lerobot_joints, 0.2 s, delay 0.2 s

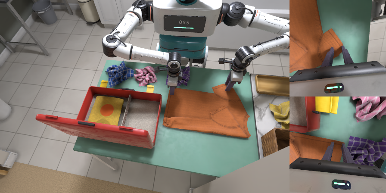R joints 95 18 -102 111 -89 79 3, 356 -21 17, 0 0 -100, -100 -1 0, 33. L joints 66 78 -73 140 82 -90 -28, 289 288 18, 0 0 -100, -100 -1 0, 33. Torso joints 285. Base. Camera 932 14 932, -48 -18 -86, -19 98 -9
{"right_j1.pos": 95.4, "right_j2.pos": 17.6, "right_j3.pos": -101.6, "right_j4.pos": 111.1, "right_j5.pos": -88.9, "right_j6.pos": 78.8, "right_j7.pos": 2.6, "right_grip.pos": 26, "left_j1.pos": 66.4, "left_j2.pos": 78.4, "left_j3.pos": -73.3, "left_j4.pos": 140.3, "left_j5.pos": 82.0, "left_j6.pos": -89.5, "left_j7.pos": -28.3, "left_grip.pos": 26, "t1.pos": 284.8, "forward.pos": 0.0, "left.pos": 0.0, "turn_left.pos": 0.0}

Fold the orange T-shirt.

{"right_j1.pos": 94.7, "right_j2.pos": 17.5, "right_j3.pos": -102.2, "right_j4.pos": 110.8, "right_j5.pos": -89.7, "right_j6.pos": 78.4, "right_j7.pos": 2.5, "right_grip.pos": 26, "left_j1.pos": 65.6, "left_j2.pos": 78.3, "left_j3.pos": -73.9, "left_j4.pos": 140.0, "left_j5.pos": 80.8, "left_j6.pos": -88.7, "left_j7.pos": -28.4, "left_grip.pos": 26, "t1.pos": 284.5, "forward.pos": 0.1, "left.pos": 0.0, "turn_left.pos": 0.0}
